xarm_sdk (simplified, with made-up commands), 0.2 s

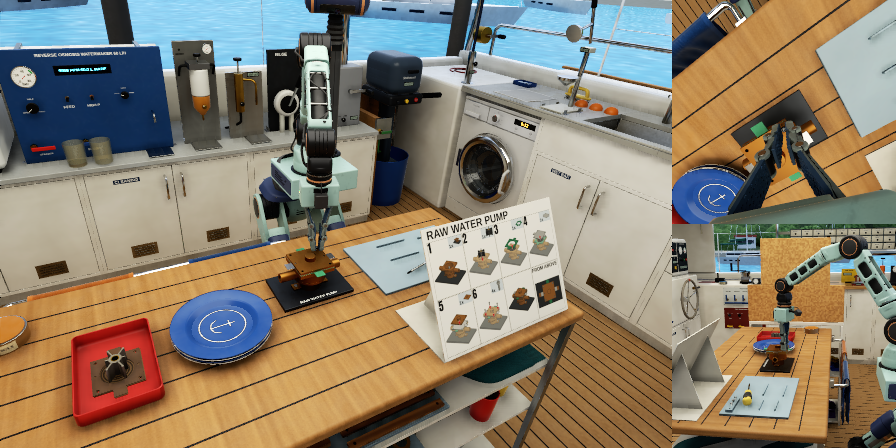R 506 -204 112, 1 -1 -100, 30 95 0, 8. Base. Camera 1389 -648 745, -75 43 -50, 47 88 5
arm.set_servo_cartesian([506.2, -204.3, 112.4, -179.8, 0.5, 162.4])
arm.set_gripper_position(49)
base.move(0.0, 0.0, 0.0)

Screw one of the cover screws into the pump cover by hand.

arm.set_servo_cartesian([505.2, -203.1, 109.4, -180.1, 0.2, 132.3])
arm.set_gripper_position(0)
base.move(-0.1, 0.0, 0.0)
